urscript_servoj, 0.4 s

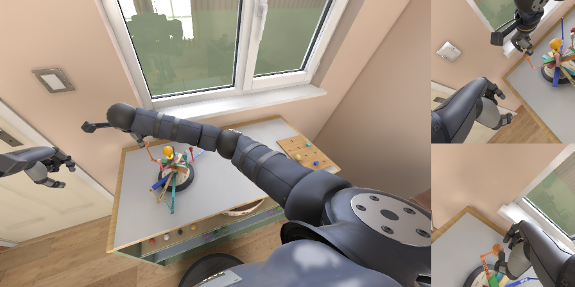R joints 69 1 -62 77 25 -96 65, 629 49 203, 2 0 -100, 99 -14 2, 10, tips 18 29 106, 18 65 108, 6 43 75, -9 40 66, -21 39 59. L joints 53 60 -34 122 67 -84 28, 501 252 270, 2 -1 -100, -94 33 -2, 20, tips 15 -22 125, 15 -72 126, 6 -43 74, -10 -40 66, -21 -39 60. Torso joints 711. Base. Head -26 46. Camera 123 -35 624, 63 -30 -72, -43 -90 0
servoj([1.2025, 0.0137, -1.0868, 1.3378, 0.4337, -1.6732, 1.1414]) # right
rq_move(228) # right
set_thumb([0.018, 0.029, 0.106]) # right
set_index([0.018, 0.065, 0.108]) # right
set_middle([0.006, 0.043, 0.075]) # right
set_ring([-0.009, 0.040, 0.066]) # right
set_little([-0.021, 0.039, 0.059]) # right
servoj([0.9171, 1.0543, -0.5952, 2.1270, 1.1624, -1.4700, 0.4943]) # left
rq_move(202) # left
set_thumb([0.015, -0.022, 0.125]) # left
set_index([0.015, -0.072, 0.126]) # left
set_middle([0.006, -0.043, 0.074]) # left
set_ring([-0.010, -0.040, 0.066]) # left
set_little([-0.021, -0.039, 0.060]) # left
set_torso([0.711])
set_base([0.000, 0.000, 0.0000])
set_head([-0.4487, 0.8010])

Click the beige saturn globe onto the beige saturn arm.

servoj([1.2063, 0.0351, -1.0749, 1.3647, 0.4434, -1.6881, 1.1326]) # right
set_little([-0.021, 0.039, 0.060]) # right
servoj([0.9173, 1.0536, -0.5958, 2.1284, 1.1614, -1.4710, 0.4958]) # left
rq_move(201) # left
set_ring([-0.010, -0.040, 0.065]) # left
set_base([0.000, 0.000, 0.0001])
set_head([-0.4516, 0.8010])
